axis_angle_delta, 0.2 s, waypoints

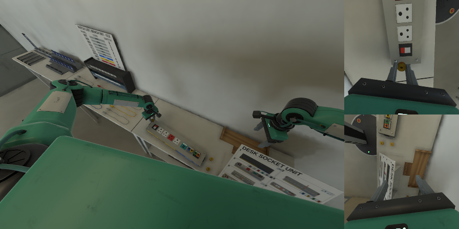R 445 -333 342, 0 0 -100, 100 5 0, 79. L 549 283 99, 0 0 -100, -82 58 0, 23. Base. Head 14 55. Camera 126 17 857, 55 14 -82, 24 -97 0

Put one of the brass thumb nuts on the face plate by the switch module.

right position: 0.0 0.0 0.0
left position: -3.5 2.1 -0.4; rotation: 0.00 0.00 1.00 22.0; gripper: 0.0
base: 0.0 0.0 0.0
